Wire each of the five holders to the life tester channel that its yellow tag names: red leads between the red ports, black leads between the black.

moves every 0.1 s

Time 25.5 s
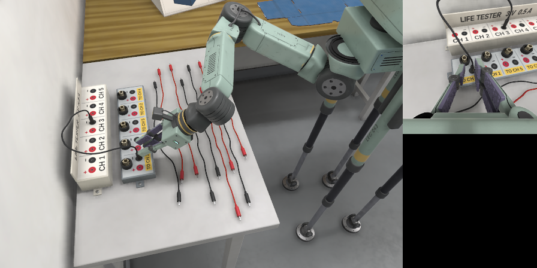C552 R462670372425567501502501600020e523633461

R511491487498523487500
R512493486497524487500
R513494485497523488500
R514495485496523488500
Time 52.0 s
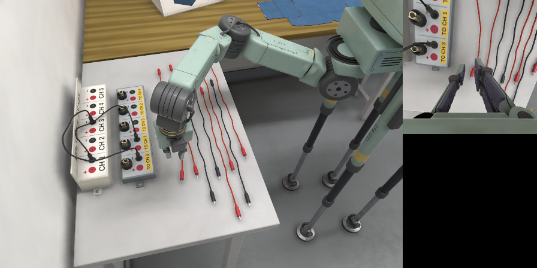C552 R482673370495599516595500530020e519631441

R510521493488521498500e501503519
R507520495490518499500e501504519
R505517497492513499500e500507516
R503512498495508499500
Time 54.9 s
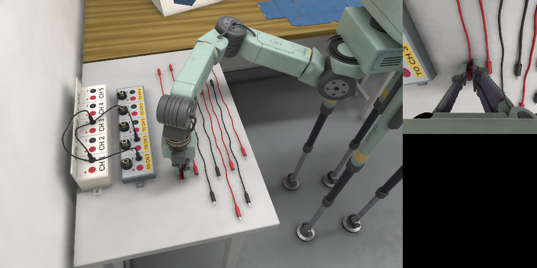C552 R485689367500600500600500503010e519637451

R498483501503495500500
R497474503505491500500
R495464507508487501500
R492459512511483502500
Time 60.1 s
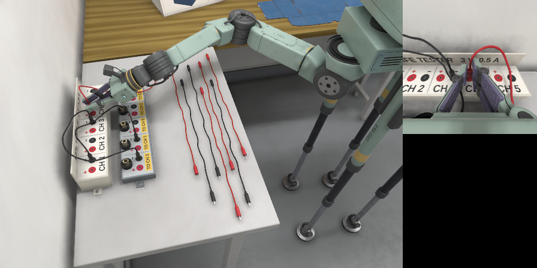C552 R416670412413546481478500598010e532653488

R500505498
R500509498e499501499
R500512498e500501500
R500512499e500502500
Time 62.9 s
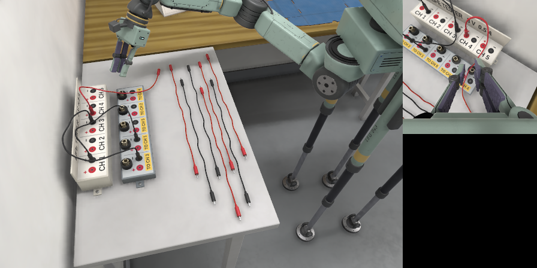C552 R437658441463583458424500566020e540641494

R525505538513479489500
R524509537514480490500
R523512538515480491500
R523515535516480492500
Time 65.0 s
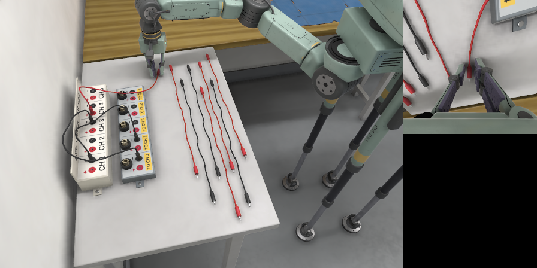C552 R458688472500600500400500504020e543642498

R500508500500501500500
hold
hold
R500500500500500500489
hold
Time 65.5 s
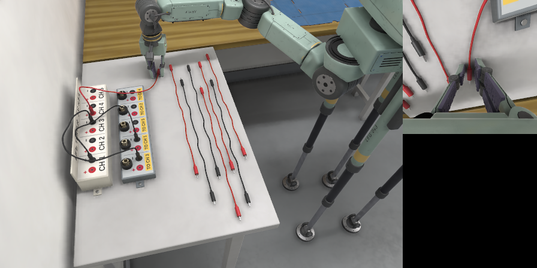C552 R458689472500600500400500505020e543643498

hold
hold
R500500500500500500497
hold
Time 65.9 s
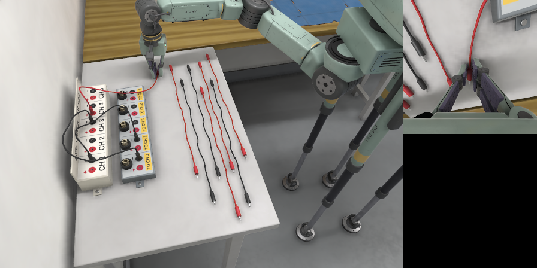C552 R458689472500600500400500505010e543643498

hold
hold
R500497499
R501494499499501500500
R505487499497504500500
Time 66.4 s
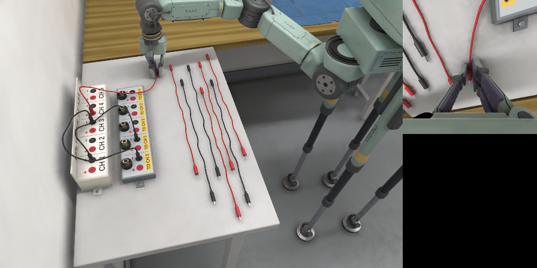C552 R458688472500600499400500506010e543643498

R509480499494508501500
R513474496490513502500
R516473493487517502500
R516475489486519503500
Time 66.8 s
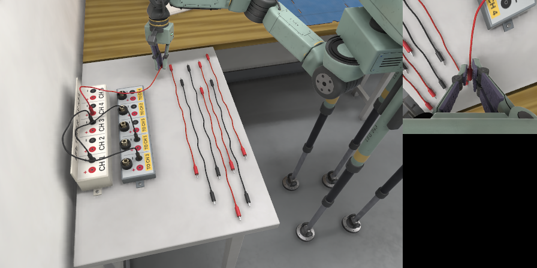C552 R464677470495599484404499526010e549641503

R515478487486520504500
R511483484486520506500
R508486481485521507500
R504490479486521508500
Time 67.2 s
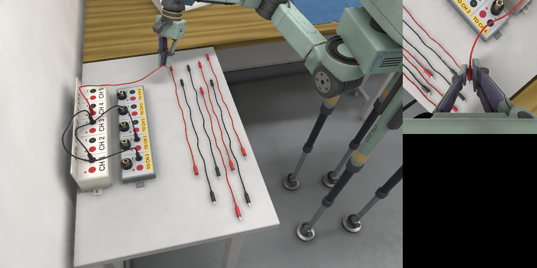C552 R468670462479592469416499554010e560643511

R500494477487521509500
R496497475487521510500
R492500475488521511500e513514509
R487503475490521512500
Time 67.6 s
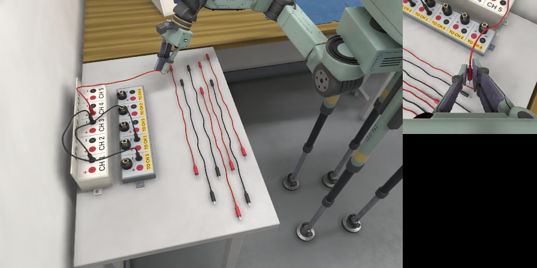C552 R466669452455581464437499577010e568648516

R482505475490521513500
R477508475491521513500
R474509477493520513500
R471509478494519513500
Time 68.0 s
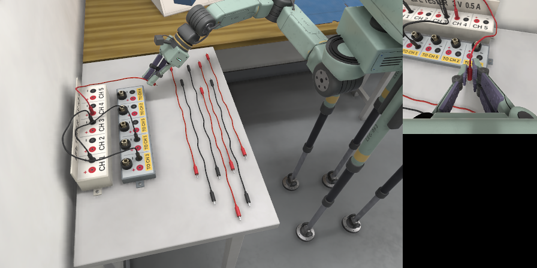C552 R456672442431567472463500593010e567649516

R469509482496516512500
R467508486497512510500
R468506489499508507500
R472505493500505504500
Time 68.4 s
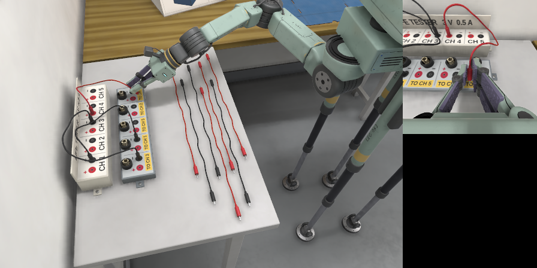C552 R443675435419556481477500597010e557652511

R478503495
R484502498
R490501499
R495501500
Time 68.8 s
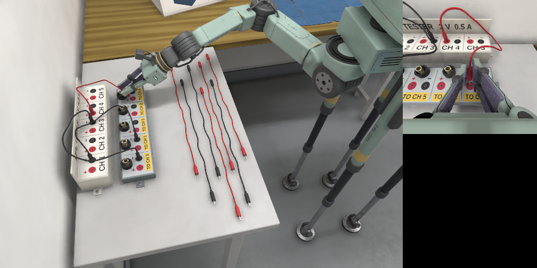C552 R437676434419556482479500598010e552653508

hold
hold
hold
R502502501
R503505501
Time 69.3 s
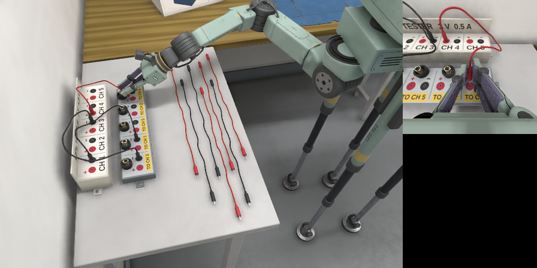C552 R437676434419556482479500598010e552653507

R503507501499500499500
R502506501
R502504501500500500500
R502503499
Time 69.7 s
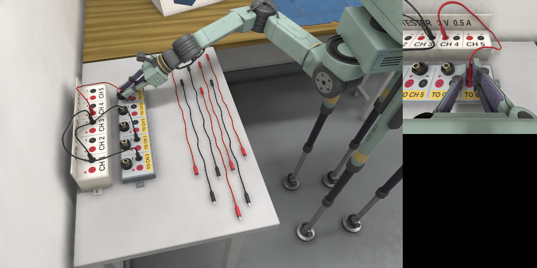C552 R438678435419555482479500598010e552654508

R503502500
R506502500
R508501501
R509500501
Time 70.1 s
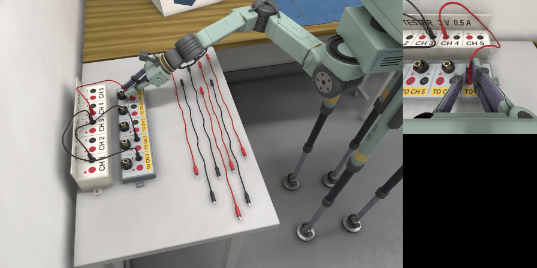C552 R440677435418555482479500598010e554655509

R508500500
R507500500500500499495
R504502500
R502503499
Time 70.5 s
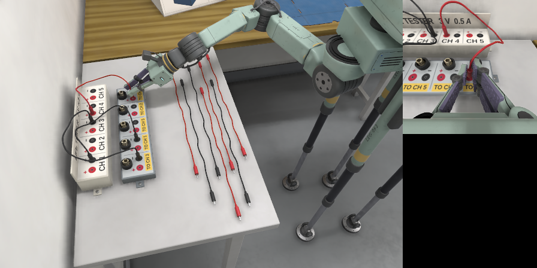C552 R442678436419555482479500598010e555654510

R500504499
hold
hold
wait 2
R500504499
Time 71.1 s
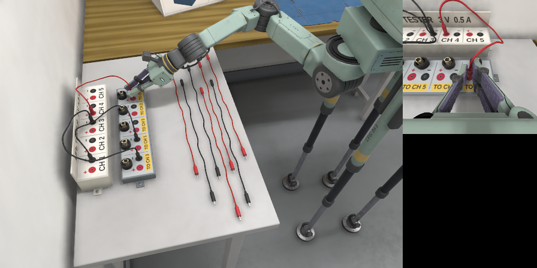C552 R442678436419556482479500598010e555655510

R500508499
R500511499
R500512499
R500510499
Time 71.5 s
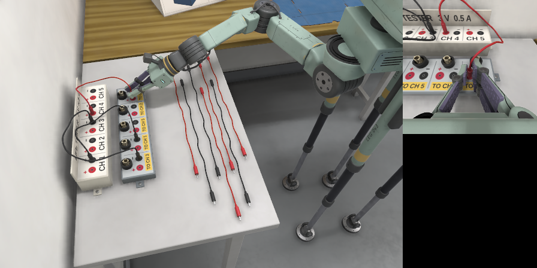C552 R442680436418554482479500598010e555657510

R500510499
hold
hold
R500505499
R500501499500500497510
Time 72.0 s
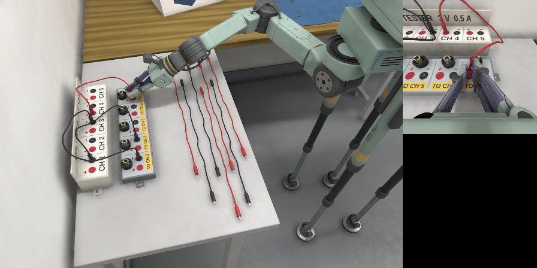C552 R442680436418555482479500598010e555657510

R500500499500500498507
hold
hold
R500499500
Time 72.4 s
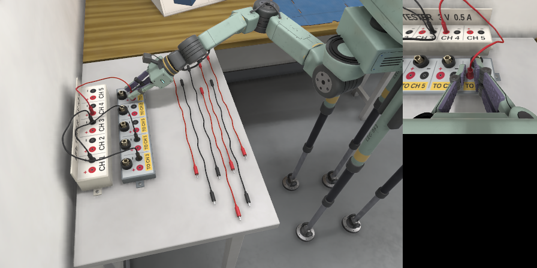C552 R442680435419556482479500598017e555656510

R502497501
R505494501500500499503
R509489499500503498500
R512485495500506497500e498479496
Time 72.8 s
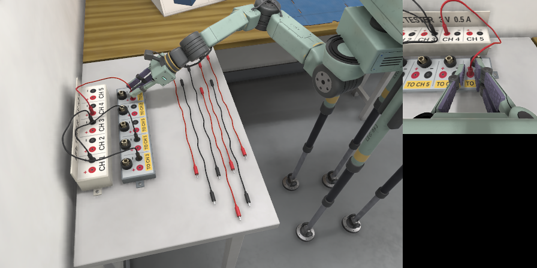C552 R445676435419557484481501598020e556654510

R515483489501510494500e490471489
R517482484501514491500
R518485478501518488500
R519489474500520487500
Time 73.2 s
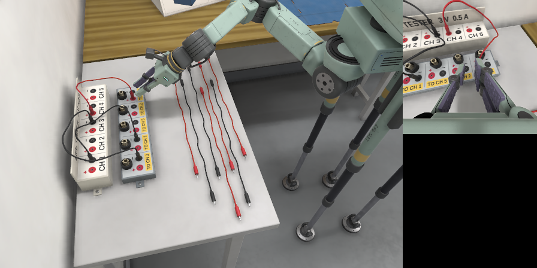C552 R452670428427568502503501600020e549641503

R521491470499521487500
R524492467498521486500
R525493465497521487500
R526495464497521487500
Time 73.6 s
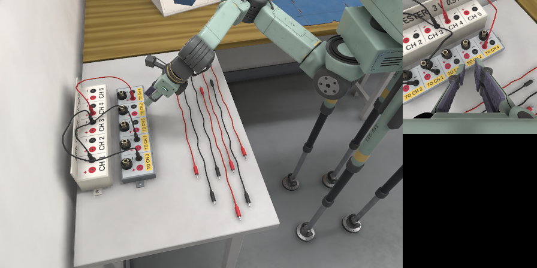C552 R462666414444581519534501594020e537630486

R528497461495522487500
R529500460494522488500
R528502461493521488500
R528504462492521489500
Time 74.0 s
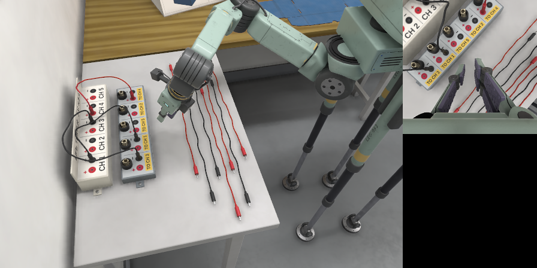C552 R475666397467591525562501579020e527626467

R527506464492521490500
R526508466491520491500
R524511468490520491500
R523513470489521492500
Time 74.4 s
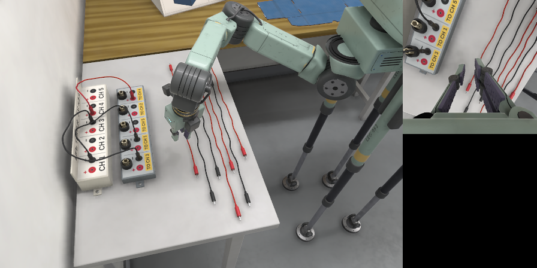C552 R486670383487597519583500557020e523629455

R520516474489521493500e497504495
R518519477488520494500e499503501
R516520481489519495500e499507506
R512521485490516496500
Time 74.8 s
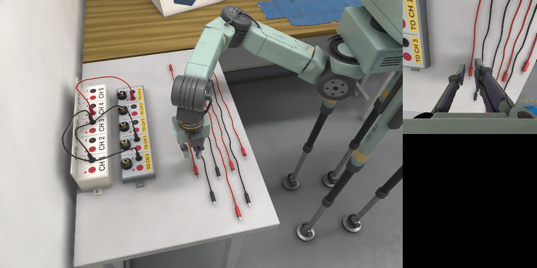C552 R493678374499600506595500531020e521631455

R507516490493511498500
R505511495495507499500
R503505498
hold
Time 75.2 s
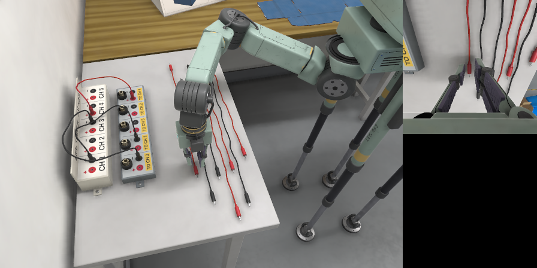C552 R495682371500600500597500522020e521635457

hold
hold
R499505500
R499510500
R499514499
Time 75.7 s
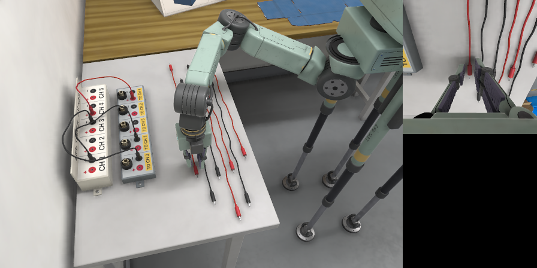C552 R495685371500600500597500523020e521636457

R499515499
R500512500
R500508500
hold
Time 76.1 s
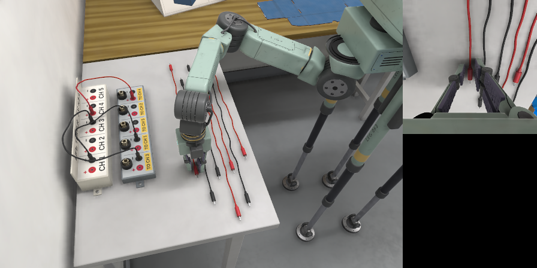C552 R495689371500600500597500523020e520638457

R500501500
R500500500500499500489
hold
R500500500500500500500
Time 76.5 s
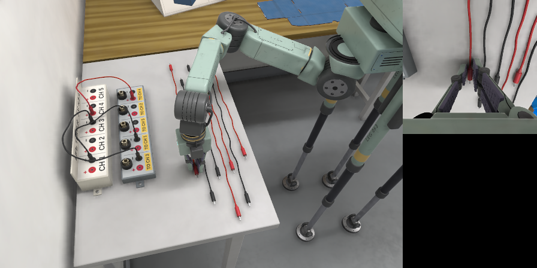C552 R495689371500600500597500523011e520638457

hold
R500500500500500500497
hold
hold
hold
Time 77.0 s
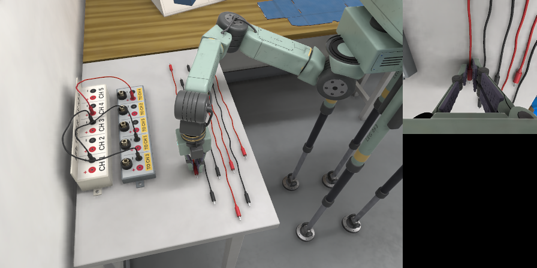C552 R495689371500600500597500523010e520638457

R500497500
R500493500501499500500
R498483501503496501500
R496473501505492502500
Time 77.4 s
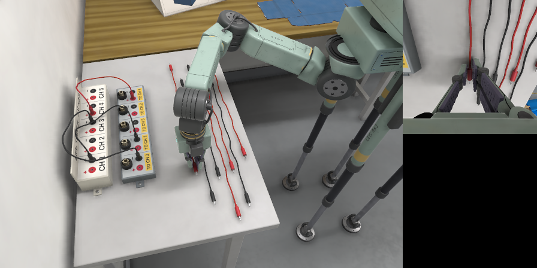C552 R494685371499600503596500527010e520636456

R493462502508487503500
R488455503511483504500
R481454505513480506500
R475458507514478508500
